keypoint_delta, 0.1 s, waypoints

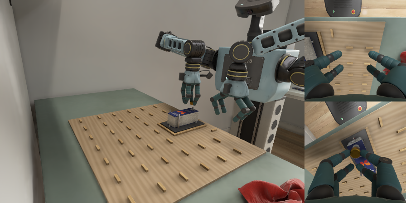R 169 243 769, 0 100 0, 13 0 -99, 20, tips 19 -18 131, 19 19 131, -19 9 128, -19 -10 128. L 275 242 594, -1 100 1, 54 1 -84, 54, tips 19 35 118, 19 -35 118, -19 -35 118, -19 35 118. Base. Camera 357, 1 31 95, 100 -3 0

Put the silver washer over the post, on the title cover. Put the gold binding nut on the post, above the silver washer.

R502503497502501485499501514t500505498i500490497m500500500r500500500 L510501483506498493501500500t500499500i500500500m500500500r500500499 B500500500
